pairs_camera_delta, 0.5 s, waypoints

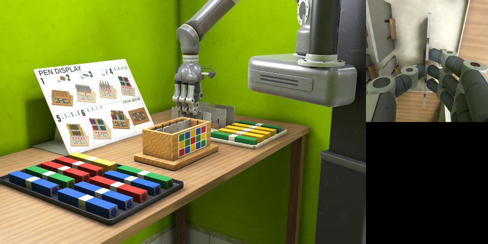R 29 -50 1644, 0 97 24, -58 20 -79, 2, tips 0 -15 176, 30 11 179, 0 10 179, -30 10 178. Base. Camera 433, 0 -97 -24

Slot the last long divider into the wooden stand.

position x=+0 y=-23 z=-6 rotation rx=+0.5 ry=+1.7 rz=+0.2 grip=-2 thumb thumb_x=+0 thumb_y=+14 thumb_z=-6 index index_x=+0 index_y=-7 index_z=-3 middle middle_x=+0 middle_y=-5 middle_z=-3 ring ring_x=+0 ring_y=-5 ring_z=-3
